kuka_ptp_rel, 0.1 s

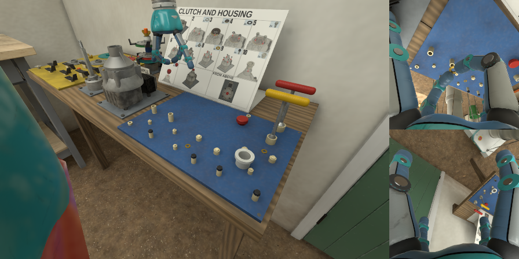R joints 121 70 -78 96 127 -109 -32, 383 -249 1301, 0 0 -100, 0 100 0, 126, tips 0 -73 123, 72 0 123, 0 72 123, -72 0 123. L joints 37 78 -37 92 -89 88 20, 427 478 943, -4 -12 -99, 100 3 -4, 7, tips 0 10 112, 88 0 116, 0 -11 112, -82 0 119. Torso joints 482. Base. Head 47 37. Camera 135 64 1089, 54 58 -61, 73 -68 0

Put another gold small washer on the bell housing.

L: PTP_REL {A1 -0.33, A2 0.93, A3 0.41, A4 -1.09, A5 1.11, A6 0.49, A7 -2.18}
L: GRIP(0.0)
